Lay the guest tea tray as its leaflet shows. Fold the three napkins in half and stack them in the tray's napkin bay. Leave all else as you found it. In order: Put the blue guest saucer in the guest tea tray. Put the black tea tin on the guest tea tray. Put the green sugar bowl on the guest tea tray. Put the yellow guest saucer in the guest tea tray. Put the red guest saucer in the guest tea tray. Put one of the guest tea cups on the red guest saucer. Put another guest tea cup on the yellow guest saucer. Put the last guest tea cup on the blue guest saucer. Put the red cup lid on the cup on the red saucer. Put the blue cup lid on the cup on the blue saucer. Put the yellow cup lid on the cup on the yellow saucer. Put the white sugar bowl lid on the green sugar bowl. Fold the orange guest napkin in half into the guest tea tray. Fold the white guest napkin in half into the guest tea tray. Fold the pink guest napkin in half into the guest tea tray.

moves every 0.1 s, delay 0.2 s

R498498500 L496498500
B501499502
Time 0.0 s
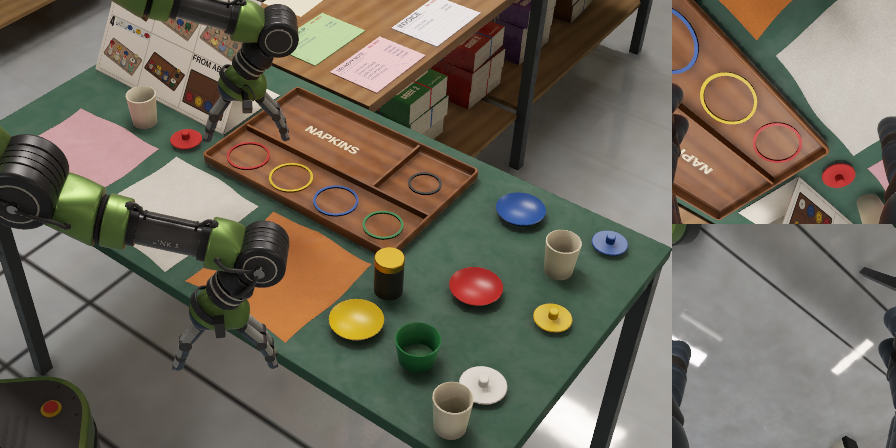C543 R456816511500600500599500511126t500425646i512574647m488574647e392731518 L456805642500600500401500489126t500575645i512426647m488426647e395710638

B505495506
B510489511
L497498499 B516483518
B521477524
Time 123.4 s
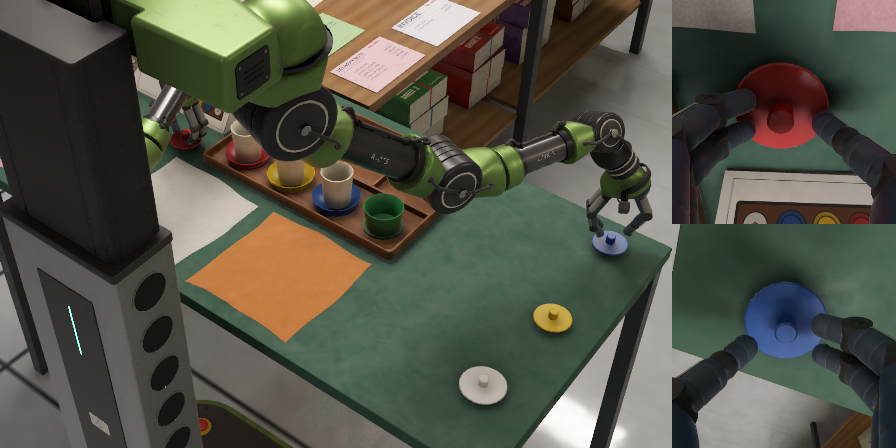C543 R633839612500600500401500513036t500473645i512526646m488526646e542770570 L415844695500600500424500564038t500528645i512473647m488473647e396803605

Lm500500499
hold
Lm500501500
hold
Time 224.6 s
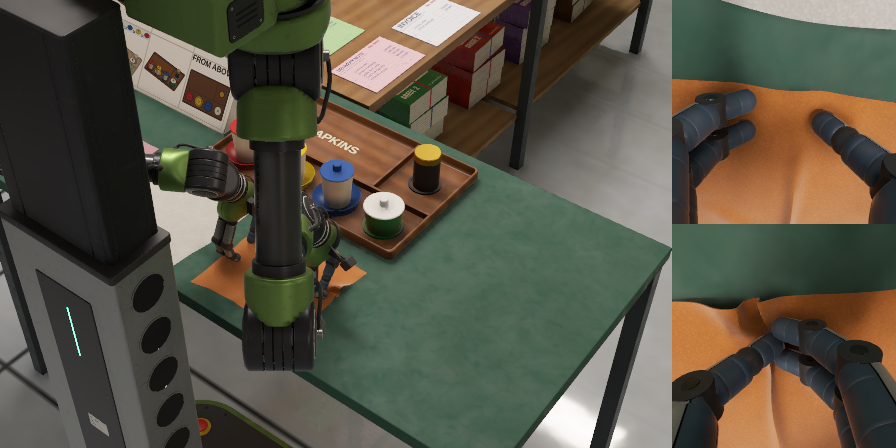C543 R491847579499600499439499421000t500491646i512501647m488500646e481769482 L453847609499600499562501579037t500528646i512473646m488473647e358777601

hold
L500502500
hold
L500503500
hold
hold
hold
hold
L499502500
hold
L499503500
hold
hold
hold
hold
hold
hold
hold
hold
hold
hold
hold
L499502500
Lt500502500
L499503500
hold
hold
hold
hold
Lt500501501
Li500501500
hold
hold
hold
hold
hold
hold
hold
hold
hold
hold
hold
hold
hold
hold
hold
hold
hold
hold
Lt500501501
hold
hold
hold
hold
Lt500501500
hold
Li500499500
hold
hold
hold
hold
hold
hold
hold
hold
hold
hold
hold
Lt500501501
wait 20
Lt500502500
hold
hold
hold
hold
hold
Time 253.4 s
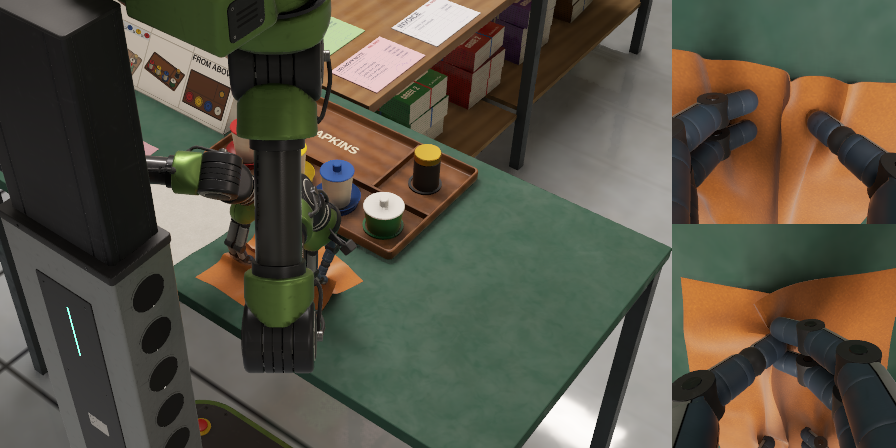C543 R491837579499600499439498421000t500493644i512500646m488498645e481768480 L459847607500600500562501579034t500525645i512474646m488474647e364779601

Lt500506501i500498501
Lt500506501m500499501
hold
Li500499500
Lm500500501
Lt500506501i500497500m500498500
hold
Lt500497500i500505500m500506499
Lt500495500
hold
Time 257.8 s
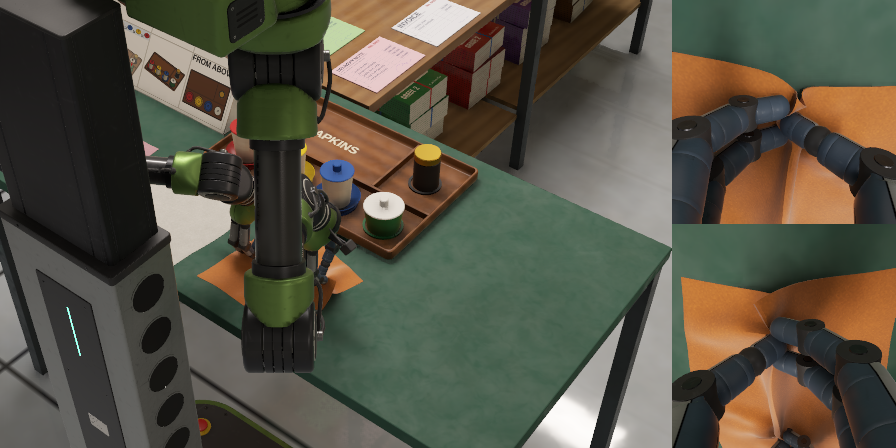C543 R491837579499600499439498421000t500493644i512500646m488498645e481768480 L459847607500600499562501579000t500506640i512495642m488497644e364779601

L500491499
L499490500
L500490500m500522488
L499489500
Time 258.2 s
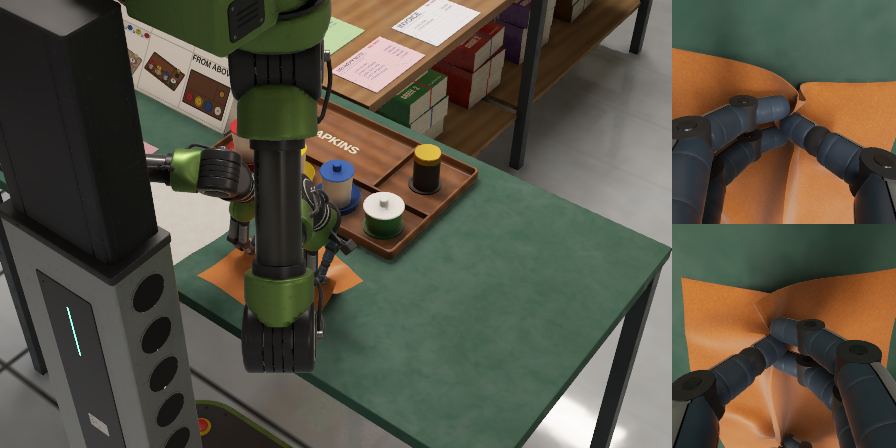C543 R491837579499600499439498421000t500493644i512500646m488498645e481768480 L459845607499600500562501579000t500506640i512495642m488497644e363779602

L499490499
L499490499t500480488
L500490499
L500491499
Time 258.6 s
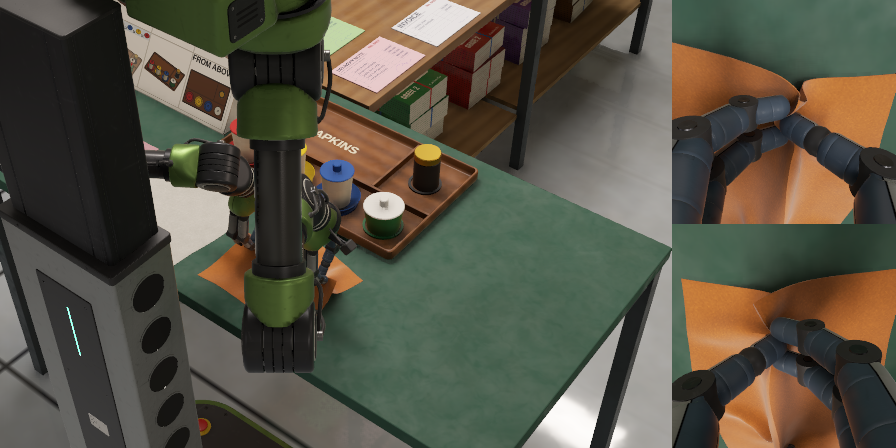C543 R491837579499600499439498421000t500493644i512500646m488498645e481768480 L459842607499600500562501579000t500506640i512495642m488497644e363778602

L500492500
L499493500
L499495500
hold
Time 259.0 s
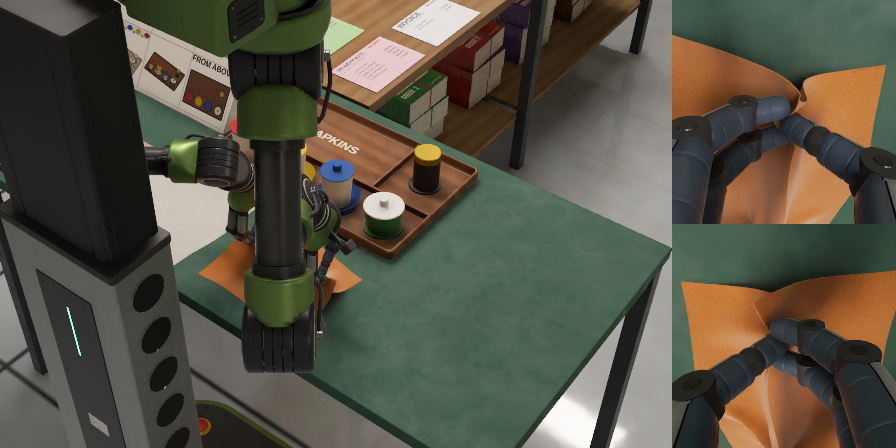C543 R491837579499600499439498421000t500493644i512500646m488498645e481768480 L459839607499600500562501579000t500506640i512495642m488497645e363778602

hold
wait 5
R500496500 L500497500
R500493500 L499493500
R500488500 L499488500
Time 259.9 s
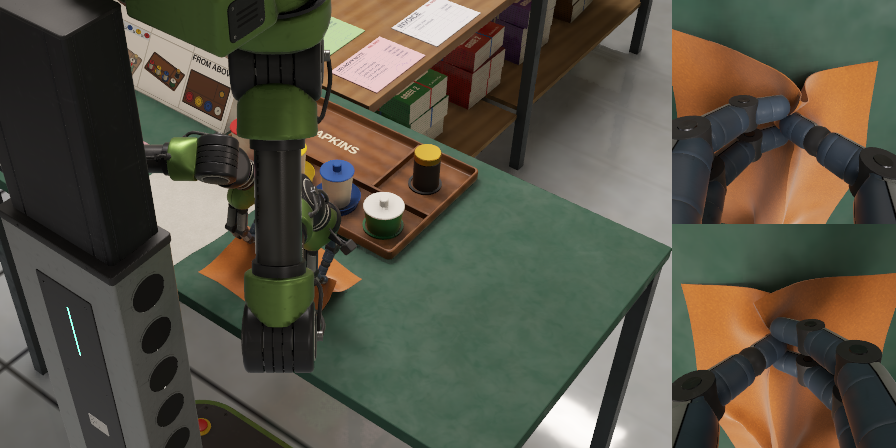C543 R491837579499600499439498421000t500493644i512500646m488498645e481768480 L459837607499600500562501579000t500506640i512495642m488497645e363778602

R500484500 L499484499
R500480500 L499481499
R500478500 L499478499
R499478500 L498477499
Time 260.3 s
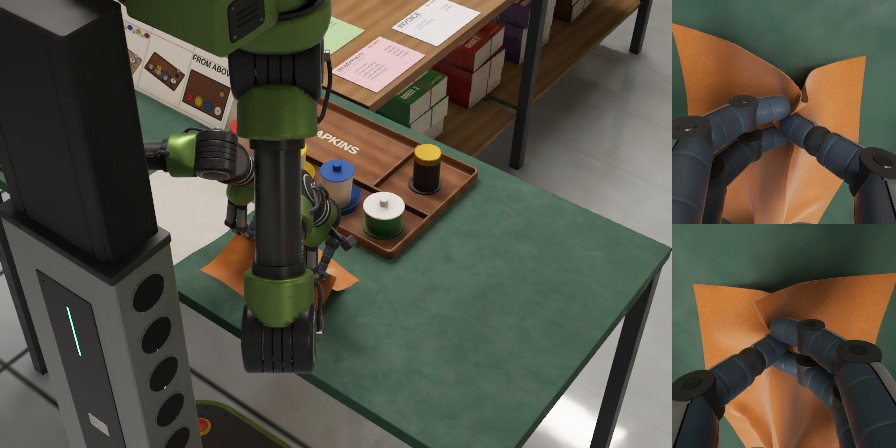C543 R491834579499600499439498421000t500493644i512500646m488498645e481768480 L458834607499600500562501579000t500506640i512495642m488497645e362778602

R499478500 L498477499
R500478500 L499477500
R501477501 L500478501
R502477502 L501477502
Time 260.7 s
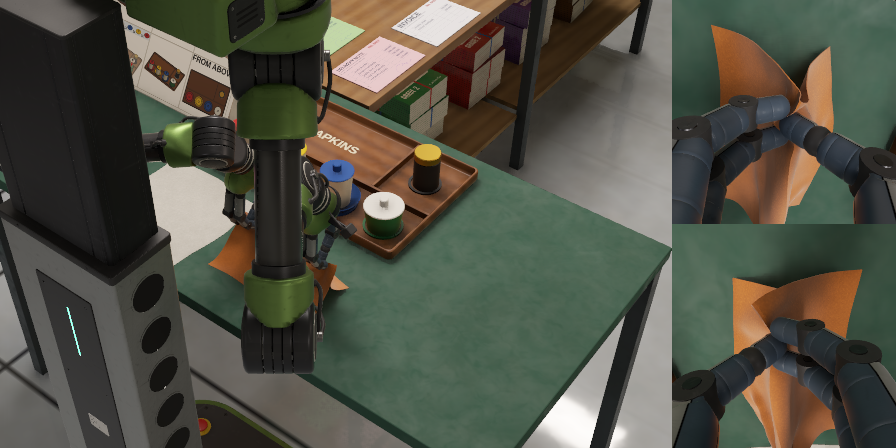C543 R491827579499600499439498421000t500493644i512500646m488498645e481767480 L458827606500600499562501579000t500506640i512495642m488497645e362778602

R503478503 L501478503
R504478505 L502478504
R504478506 L503478505
R504478507 L504478505
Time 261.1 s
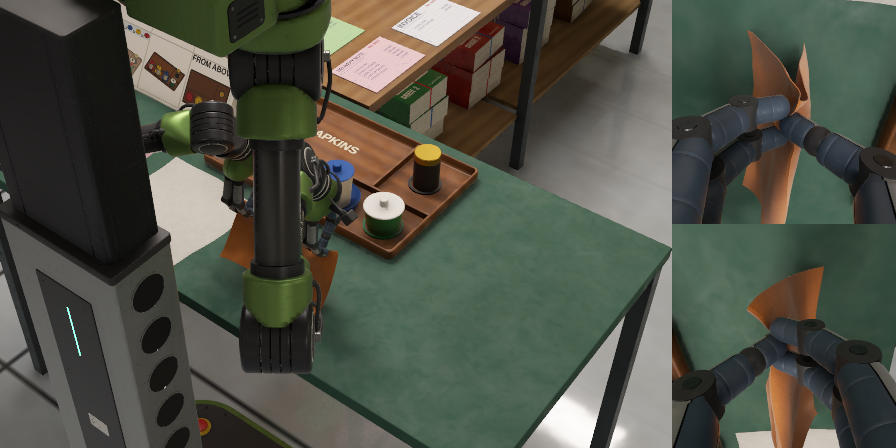C543 R492819579499600499439498421000t500493644i512500646m488498645e480768480 L458820607500600499562501579000t500506640i512495642m488497645e363779602

R505479507 L504478505
R505481505 L503480505
R504483505 L503483504
R503487504 L502487504
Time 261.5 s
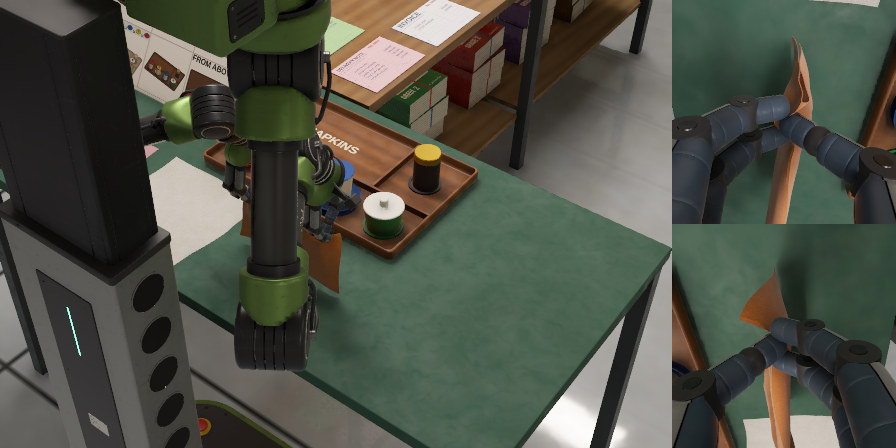C543 R493813581499600499439498421000t500493644i512500646m488498645e478770483 L459813608499600499562501579000t500506640i512495642m488497645e366780601

R502491503 L501490503
hold
R500497501
L500499500
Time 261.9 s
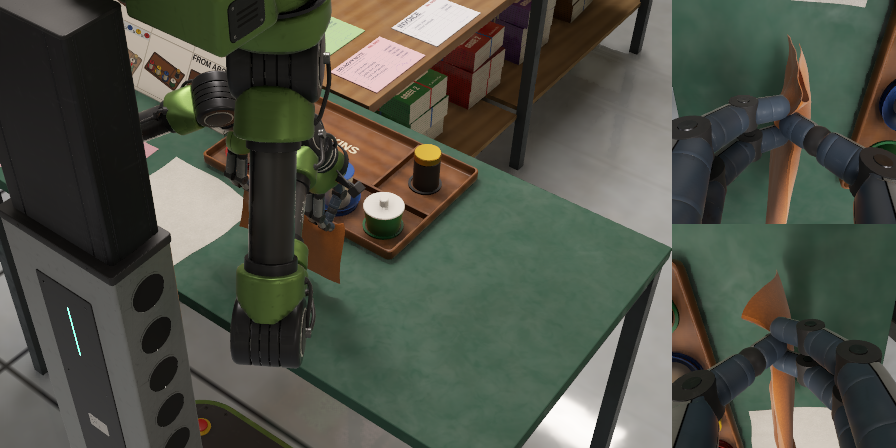C543 R495808583499600499439498421000t500493644i512500646m488498645e477771486 L460808610499600499562501579000t500506640i512495642m488497645e369780600

hold
hold
hold
hold
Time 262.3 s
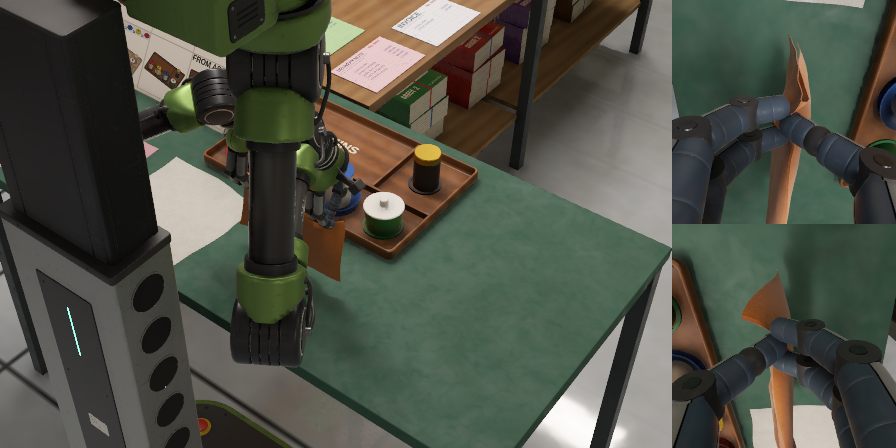C543 R495807583499600499439498421000t500493644i512500646m488498645e477772487 L460807610499600499562501579000t500506640i512495642m488497645e369780600

hold
hold
hold
hold
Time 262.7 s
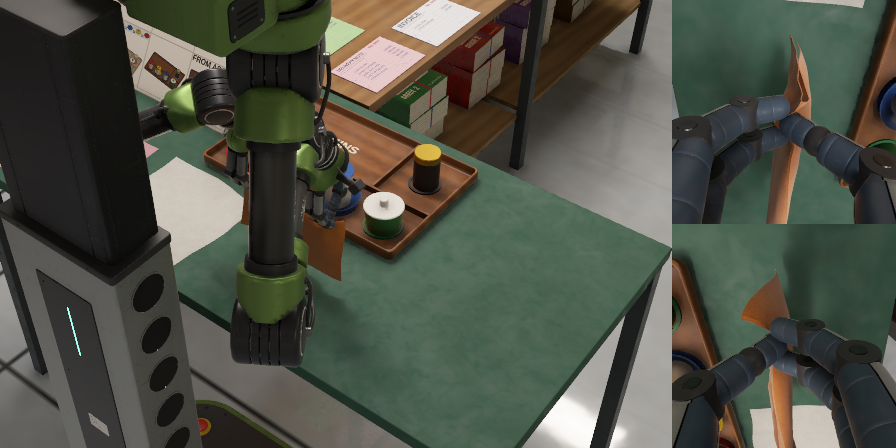C543 R495807583499600499439498421000t500493644i512500646m488498645e477772487 L460807610499600500562501579000t500506640i512495642m488497645e369780600

hold
hold
B500502500
B500512500
B500527500
